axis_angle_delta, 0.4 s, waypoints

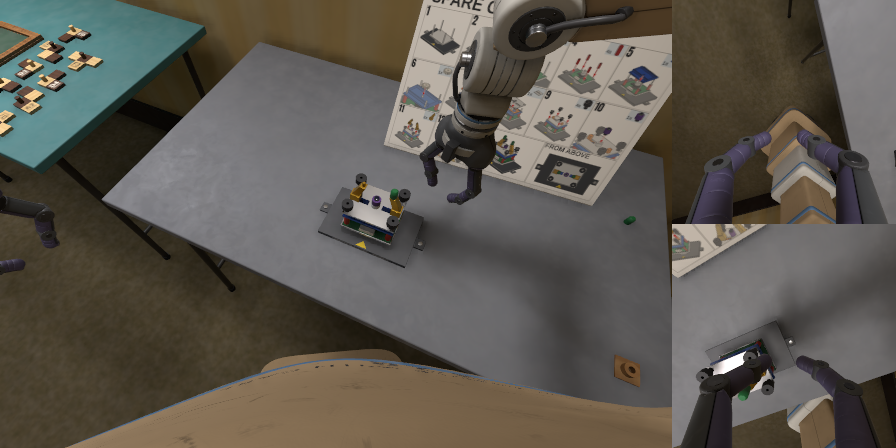R 403 -220 166, 1 -2 -100, -82 -57 0, 27, tips 0 -22 146, 0 22 147. L 308 398 218, 0 0 -100, 68 -73 0, 29, tips 0 23 146, 0 -22 146. Base. Head -5 60. Camera 87 -4 618, 50 -4 -87, -8 -100 0

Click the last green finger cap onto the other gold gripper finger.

right position: -0.4 -14.6 -3.3; rotation: -0.84 -0.53 0.12 4.0; gripper: 2.7; thumb: 0.0 0.0 0.0; index: 0.0 -0.1 0.0
left position: 0.0 0.0 0.0; rotation: 0.91 -0.37 0.17 0.1; gripper: 2.9; thumb: 0.0 0.0 0.0; index: 0.0 0.0 0.0
